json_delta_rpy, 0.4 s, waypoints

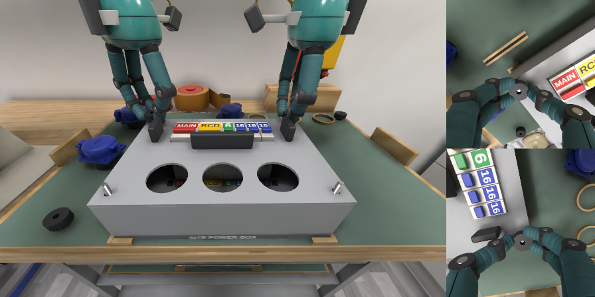R 443 -108 104, 0 0 -100, 99 -15 0, 14, tips 0 -16 144, 12 12 146, -12 17 147. L 443 112 104, 0 0 -100, -59 -80 0, 14, tips 0 16 145, 12 -15 146, -12 -14 146. Base. Head 0 37. Camera 194 0 217, 80 0 -60, 0 -100 0

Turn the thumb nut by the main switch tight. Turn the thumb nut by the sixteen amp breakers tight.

{"right": {"position": {"x": 0.0, "y": 0.1, "z": 0.4}, "grip": 0.19, "thumb": {"thumb_x": 0.0, "thumb_y": -7.0, "thumb_z": 0.1}, "index": {"index_x": 0.0, "index_y": 8.0, "index_z": 0.1}, "middle": {"middle_x": 0.0, "middle_y": 5.6, "middle_z": -0.4}}, "left": {"position": {"x": 0.1, "y": -0.2, "z": -0.5}, "rotation": {"roll": 0.0, "pitch": 0.0, "yaw": -0.2}, "grip": 0.20, "thumb": {"thumb_x": 0.0, "thumb_y": 6.7, "thumb_z": 0.1}, "index": {"index_x": 0.0, "index_y": -6.8, "index_z": 0.0}, "middle": {"middle_x": 0.0, "middle_y": -7.4, "middle_z": 0.0}}, "base": {"forward": -0.1, "left": 0.1, "turn_left": 0.0}, "head": {"pan": 0.0, "tilt": -0.1}}
